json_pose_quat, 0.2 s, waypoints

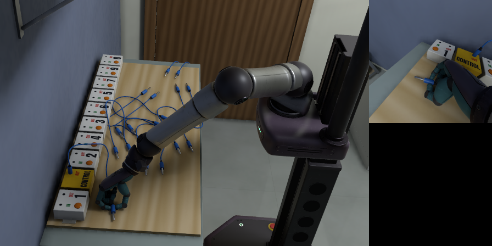R 606 313 10, -6 43 -90, 99 14 0, 4, tips 17 32 106, 18 59 108, 7 44 74, -10 40 66, -21 39 60. Base. Camera 439 1262 1111, -2 -79 -61, -100 -3 7
{"arm": {"position": [0.606, 0.313, 0.010], "rotation": [0.169, -0.638, -0.737, -0.148], "gripper": 0.004, "thumb": [0.017, 0.032, 0.106], "index": [0.018, 0.059, 0.108], "middle": [0.007, 0.044, 0.074], "ring": [-0.010, 0.040, 0.066], "little": [-0.021, 0.039, 0.060]}, "base": [0.000, 0.000, 0.000]}

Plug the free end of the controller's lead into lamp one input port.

{"arm": {"gripper": 0.000, "thumb": [0.018, 0.038, 0.103], "index": [0.020, 0.054, 0.105], "middle": [0.007, 0.044, 0.071], "ring": [-0.010, 0.040, 0.064], "little": [-0.020, 0.039, 0.057]}, "base": [0.000, 0.001, 0.000]}
